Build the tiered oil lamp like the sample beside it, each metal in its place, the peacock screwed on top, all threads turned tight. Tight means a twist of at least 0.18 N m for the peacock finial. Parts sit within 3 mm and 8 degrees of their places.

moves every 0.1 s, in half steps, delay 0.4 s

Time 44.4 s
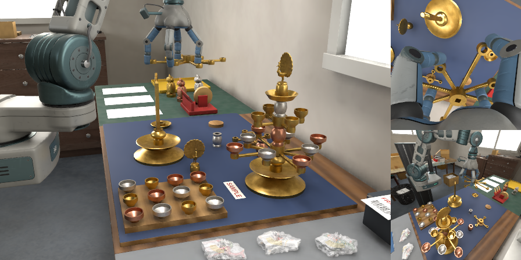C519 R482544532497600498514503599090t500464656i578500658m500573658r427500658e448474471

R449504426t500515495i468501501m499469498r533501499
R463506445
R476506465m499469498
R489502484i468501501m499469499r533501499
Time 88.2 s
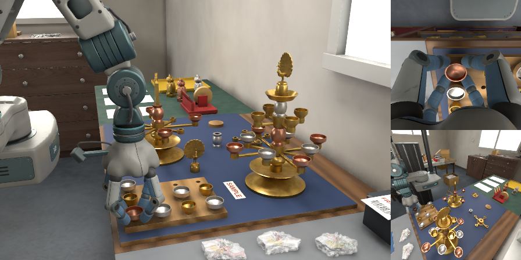C519 R467603418499600500550500587035t500474657i527500657m500528657r473500657e434475412

R481466579e467492517
R478468592
R474468596500500500500
R474470599
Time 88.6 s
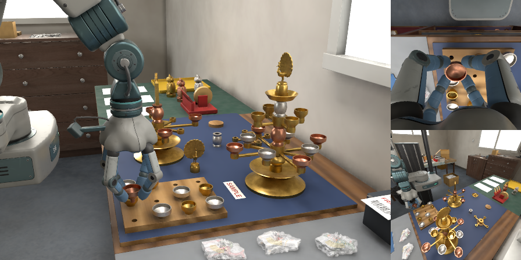C519 R466591422500600500550500587035t500473657i527500657m500528657r473500657e424470411

R474472599
R474472599
R476476600
R475478601
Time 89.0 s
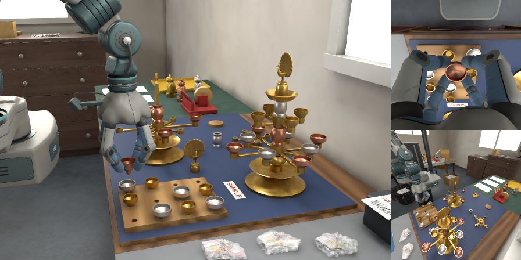C519 R461584442500600499550501587035t500474657i527500657m500528657r473500657e418468415

R473480600
R473482600
R475486601
R475488601
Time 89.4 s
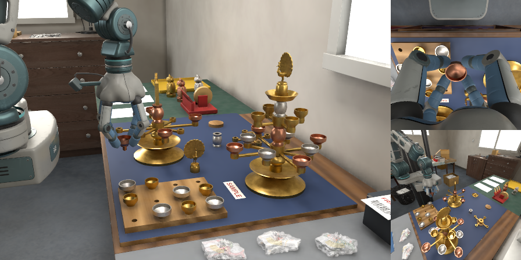C519 R456579463500600499550501587035t500474657i527500657m500528657r473500657e419467420

R475488597
R476488588
R481494572e508514546
R487500550
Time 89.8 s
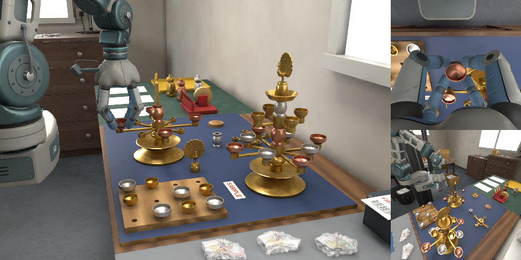C519 R450575484500600499550501587035t500474657i527500657m500528657r473500657e424468430

R494502526
hold
hold
hold
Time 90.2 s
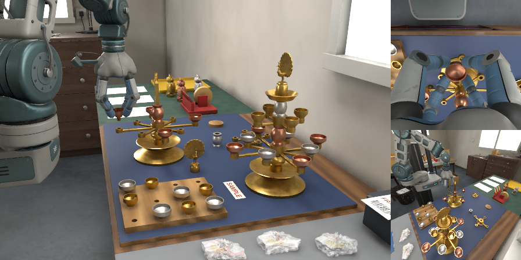C519 R446574501500600499550501587035t500474657i527500657m500528657r473500657e428471442

R500512500
R500524500
R498530499
R498532499
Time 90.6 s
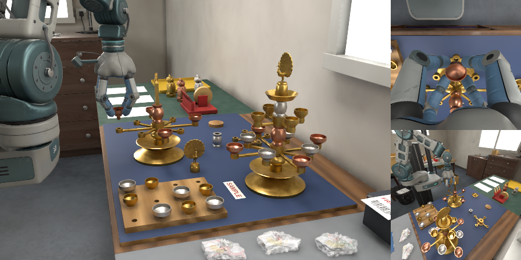C519 R445574503500600500550501587035t500474657i527500657m500528657r473500657e428472444

R498530499
R500526500
R500516500
hold
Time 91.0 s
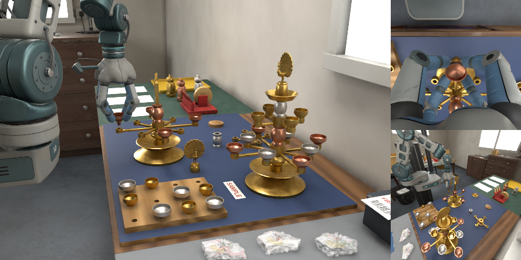C519 R445579503500600500550501587035t500474657i527500657m500528657r473500657e429473446

hold
Rt500505498i492500497m500491496r509500496
Rt500502499i497500499m500497499r503500499
Rt500499500i501500500m500501500r499500500
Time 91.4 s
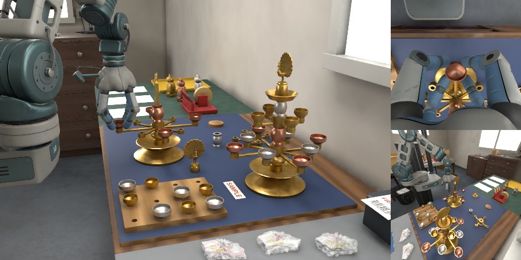C519 R445583504500600500550500587035t500474657i527500657m500528657r473500657e429474449

Rt500497500i503500500m500503500r497500500
Rt500495500i505500500m500505500r495500500
Rt500494500i506500500m500506500r494500500
Rm500504500r496500500
hold
R500496500
R500480500
R502464497t500499500i501500500m500501500r499500500
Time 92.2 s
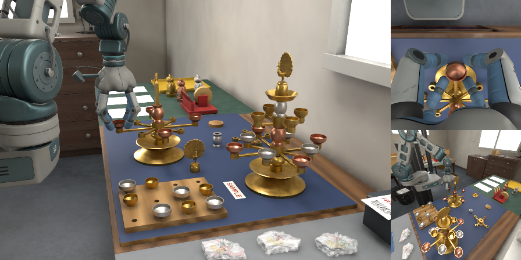C519 R445583503500600500550500587048t500467657i533500657m500534657r467500657e429474449

R504464481
R509472461
R516482433
R524486412
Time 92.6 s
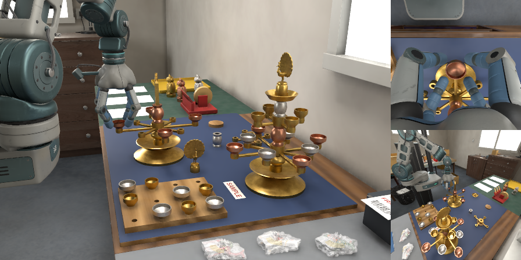C519 R445581503500600500550500587050t500466657i534500657m500535657r466500657e429473448

R527494400
R526504397
R525518399
R526530401
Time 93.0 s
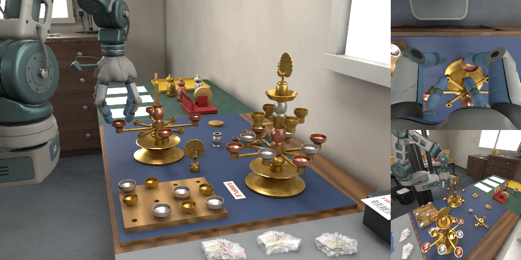C519 R448575493500600500550500587052t500465657i535500657m500536657r465500657e427470439

R525542406
R522550411e493508484
R521552422501502498500e501510491
R515550435
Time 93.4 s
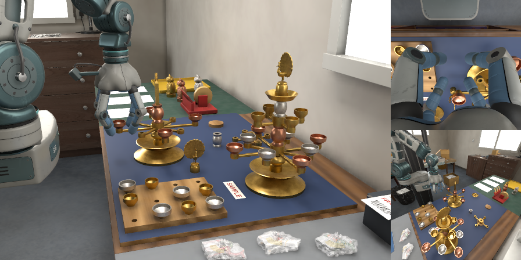C519 R452576474500600500550500587052t500465657i535500657m500536657r465500657e422467425

R513546459
R507540481
R501522494498500499500
hold
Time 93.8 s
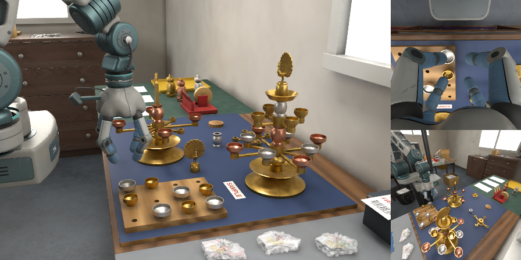C519 R458588454500600501550499586052t500465657i535500657m500536657r465500657e421469421

hold
R499520502
R499540502t500505500i495500500m500494500r506500500
R499548502t500511500i489500500m500488500r512500500
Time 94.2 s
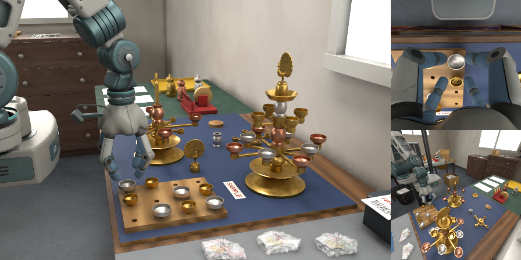C519 R459594450500600500550500586052t500465657i535500657m500536657r465500657e426470423

R497542501t500511500i489500500m500488500r512500500
R498526499500500500500i492500500r507500500
R500510500t500501498i497500498m500495497r504500497
Rt500504497i492500496m500490495r509500495
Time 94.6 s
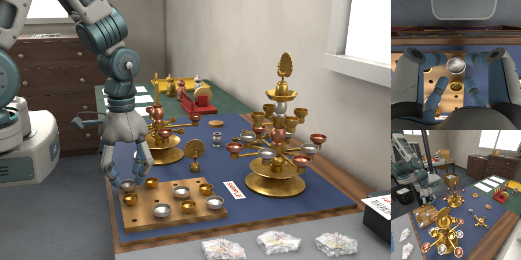C519 R459599450500600500550500586050t500466657i534500657m500535657r466500657e429472426

Rt500506497i489500495m500487494r512500494
hold
R500486500
R500464500
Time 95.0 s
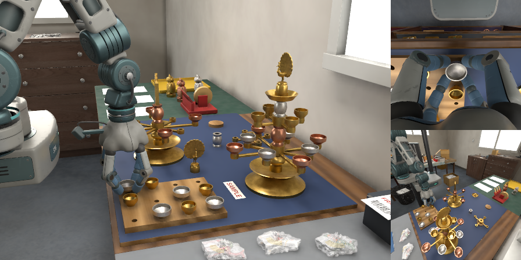C519 R459604450500600500550500586036t500473658i528500658m500528659r472500658e433475429

R503436506500498500500
R509416517500494500500
R523412537500488500500
R535418558499482502500
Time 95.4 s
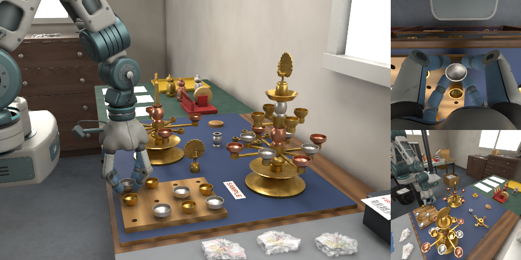C519 R459602450500600500550500586035t500473657i527500657m500528657r473500657e433474429

R546428576499476502500
R549434582500474500500
R551442586500474500500
R554454590500474500500
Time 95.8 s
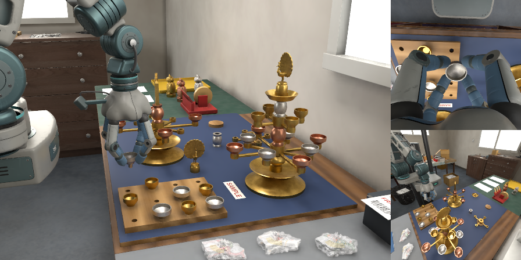C519 R462586455500600500545499589035t500473657i527500657m500528657r473500657e424469422

R557472596500472500500
R556492598500472500500e554528569
R555506595501474498500
R551512586501478498500
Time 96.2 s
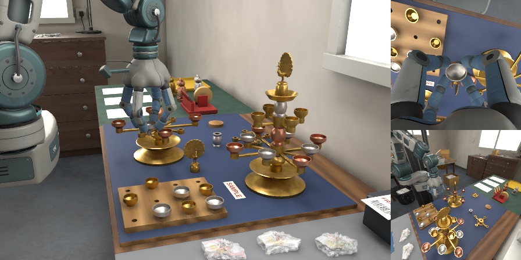C519 R472572472500600500528500596035t500473657i527500657m500528657r473500657e429468427

R542516571501482498500
R526518546501486498500
R513514522
R505506508501498498500
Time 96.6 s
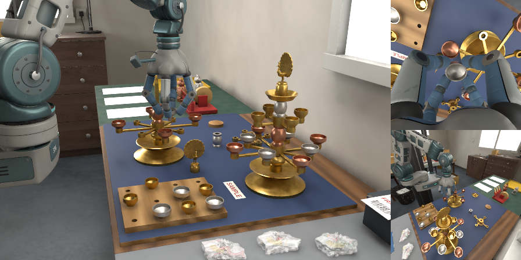C519 R484571492499600500509500600035t500473657i527500657m500528657r473500657e441474441

hold
hold
hold
R501512498
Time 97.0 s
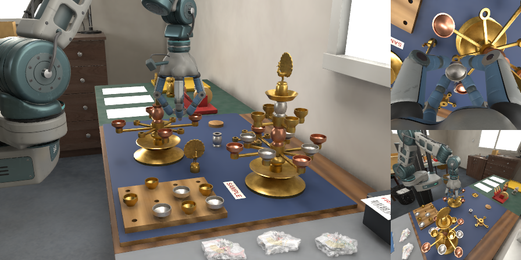C519 R489574501500600500500500600035t500473657i527500657m500528657r473500657e448478450

R501524498
R501532498
R501530498
R499530497
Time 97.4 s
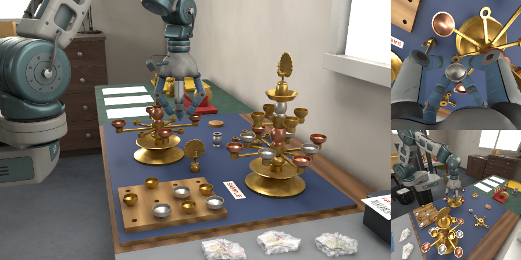C519 R489574501500600500500500600035t500473657i527500657m500528657r473500657e448478451

R500524500
R500514500
hold
hold
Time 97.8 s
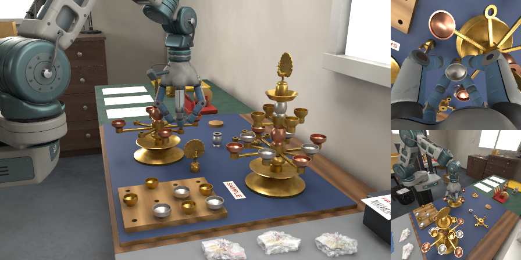C519 R489580501500600500500500600035t500473657i527500657m500528657r473500657e449480452

R500500500t500504499i492501497m500490496r508501497
Rt500501500i497500499m500497499r503500499
Rt500499500i501500500m500501500r499500500
Rt500497500i503500500m500503500r497500500
Rt500495500i505500500m500505500r495500500
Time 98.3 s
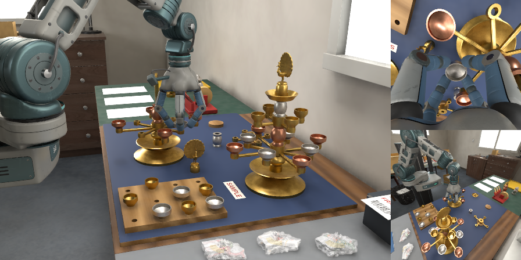C519 R489583501500600500500500600035t500473657i527500657m500528657r473500657e450481453

Rt500494500i506500500m500506500r494500500
Rm500504500
hold
R500496500i501500500
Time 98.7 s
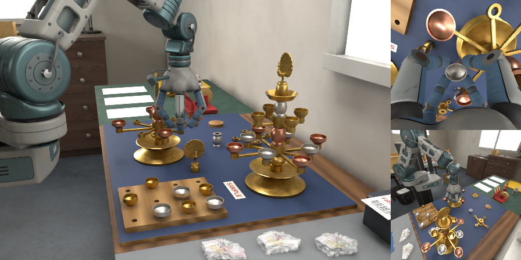C519 R489583501500600500500500600038t500472657i529500657m500529658r472500657e450481453

R500476500
R499458495500502500500t500499501i501500500m500501500r499500500
R498456476500506500500
R498464452500510500500
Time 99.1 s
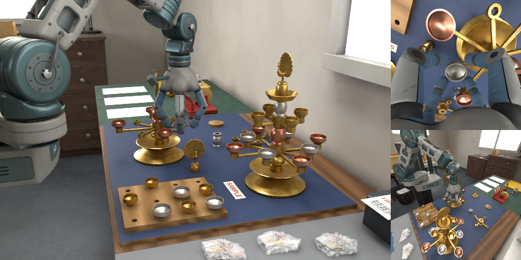C519 R489583501500600500500500600050t500466657i534500657m500535658r466500657e450481453

R496478424500518500500
R497492398500524500500
R500504386499526502500
R503512385499526502500
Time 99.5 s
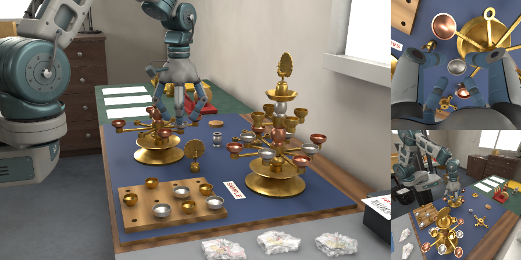C519 R489577499500600500502500600051t500465658i535500657m500535658r465500657e448478450

R506520387500526500500
R508524388500526500500e483504446
R508528388500526500500
R506534395500526500500
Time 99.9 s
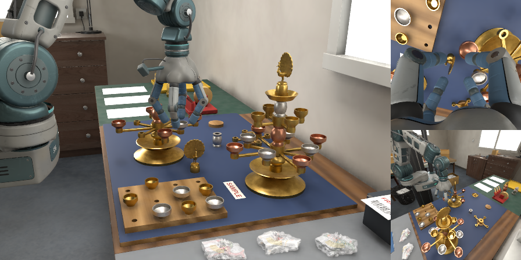C519 R488574482501600500515500599052t500465658i536500657m500536658r464500657e442473437

R507550414500524500500
R506562439499520502500
R501560466497512501500
R501548487498508499500
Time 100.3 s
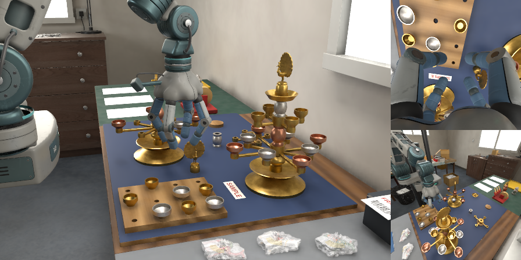C519 R490579455500600501536499593052t500465658i536500657m500536658r464500657e438473426

R499528497
hold
hold
hold
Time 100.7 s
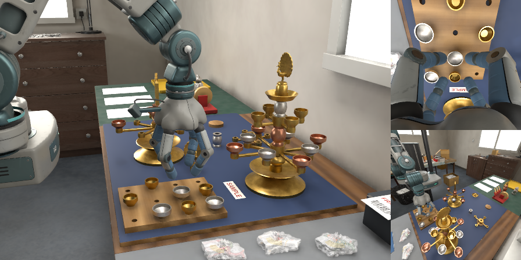C519 R491591441499600500549500587052t500465658i536500657m500536658r464500657e442476422

hold
R502520501
R502542501t500507500i494500500m500493500r506500500
R502550501t500513500i488500500m500487500r512500500
R501542503t500513500i488500500m500487500r512500500
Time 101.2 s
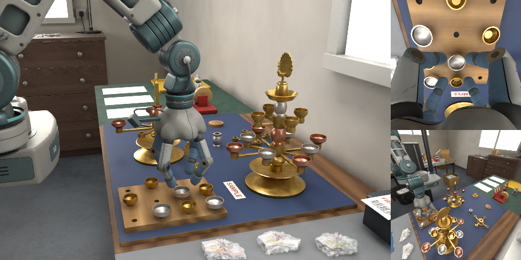C519 R491594441500600500551500586052t500465658i536500657m500536658r464500657e444477423

R499526502t500507500i490500500m500494500r507500500
Rt500504498i497500499m500495498r502500499
Rt500507496i493500496m500490495r507500496
R502504501t500510495i489500494m500485493r512500494
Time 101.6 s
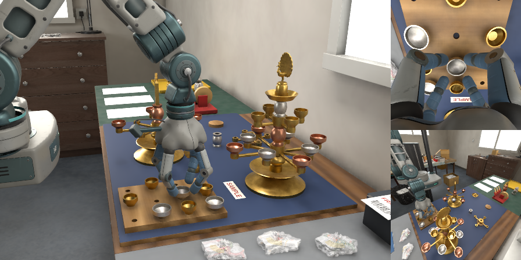C519 R491601441500600500550500586040t500471658i531500658m500530658r469500658e448480424

Rt500511495i487500494m500484493r514500494
R502488501t500510496r513500495
R500466500
R495444504
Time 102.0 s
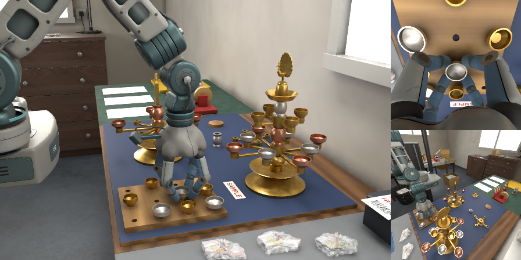C519 R491604441500600500551500586035t500474658i528500658m500528659r472500658e450482425

R488428509
R472432523500504500500
R449446540500510500500
R431460554500514500500
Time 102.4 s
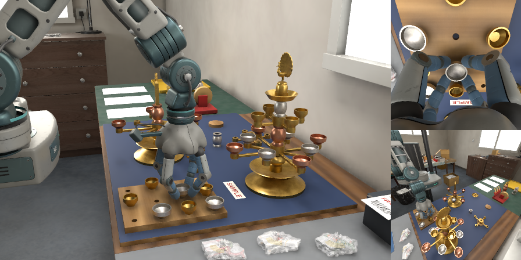C519 R491601441500600500550500586034t500475658i527500657m500528658r473500657e448480425

R421468563499514502500
R418472565501514503500
R418472565501514503500e452488499
R418470565500516500500
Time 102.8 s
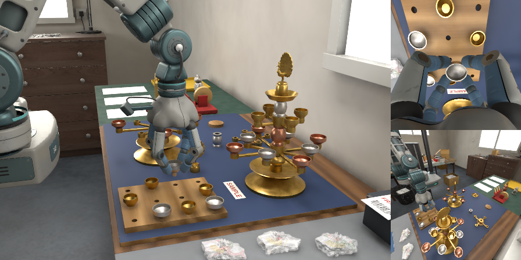C519 R485588446501600500553500585034t500475658i527500657m500528658r473500657e438473423

R418470568500516500500
R426470575501516503500
R435472582501516503500
R451472592502516501500
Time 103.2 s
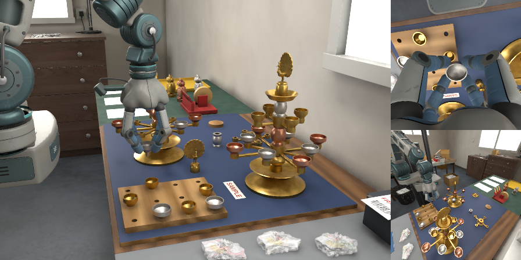C519 R468581460500600500562500578034t500475658i527500657m500528658r473500657e427469424

R469476600502518501500
R491480606501518503500
R509482607499516502500
R520484607500516500500e530524578
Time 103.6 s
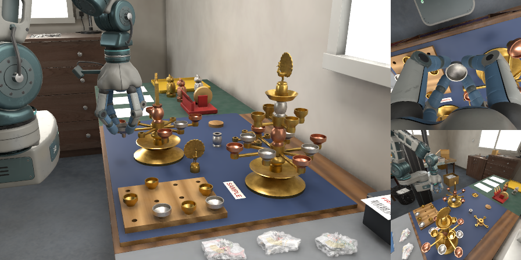C519 R452575475501600500571500570034t500475658i527500657m500528658r473500657e422467425

R527486604503516499500
R527492592503514499500
R524504577500510500500
R516518551500508500500
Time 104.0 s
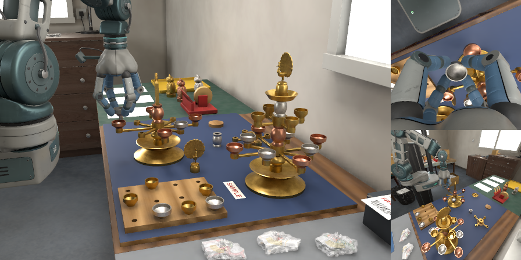C519 R449570497500600499579501561034t500475658i527500657m500528658r473500657e428470438

R507530527503506499500
R503528511i487501495r512501495
Ri487501495r512501495
Ri487501495r512501495
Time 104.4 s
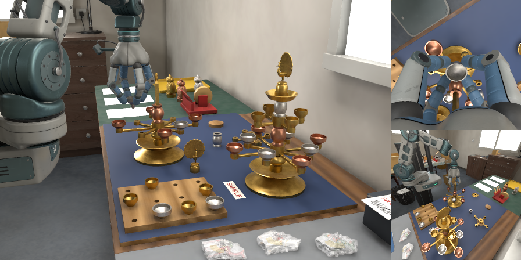C519 R454569515500600500585500553034t500475658i527500657m500528658r473500657e434475454

Ri487501495r512501495
R501500498i487501495r512501495
R501502498i487501495r512501495
R501512498i487502495r512502495
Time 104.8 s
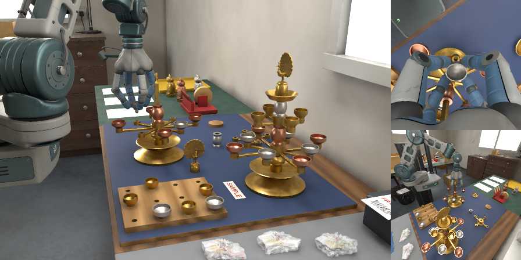C519 R456574521500600500587500550034t500475658i527500657m500528658r473500657e436477459

R500522500i487502495r512502495
R500530500i487502494r512502495
R498532499i487502494r512502495
R498530499i487502495r512502495
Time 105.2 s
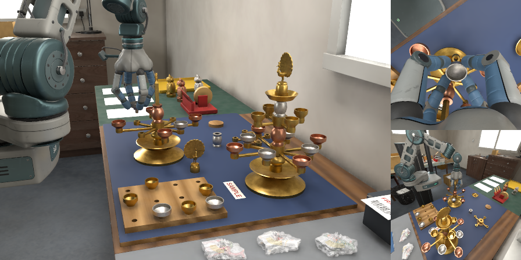C519 R456574520500600500587500550034t500475658i527500657m500528658r473500657e436477458

R498526499i488502495r512502495
R501516498i488502495r512502495
Ri487502495m500484493r512502495
Ri487502495r512502495
